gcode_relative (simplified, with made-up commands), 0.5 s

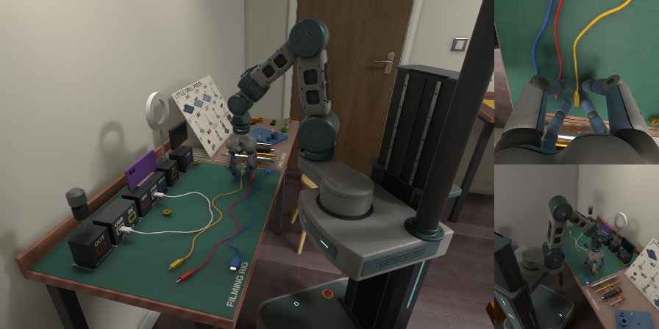R 254 -351 830, -2 -5 -100, 39 -92 4, 35, tips 0 -27 158, 27 0 157, 0 27 157, -28 0 158. Base. Camera 551 588 1361, -29 -84 -46, -95 32 0

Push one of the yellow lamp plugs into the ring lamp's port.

G91 G1 X-0.1 Y-0.1 Z-9.1 A0.0 B0.0 C0.0 S9.6
M100 (thumb) 0.0 13.0 0.0
M100 (index) -14.0 0.0 0.2
M100 (middle) 0.0 -11.0 -0.2
M100 (ring) 10.1 0.0 -0.3
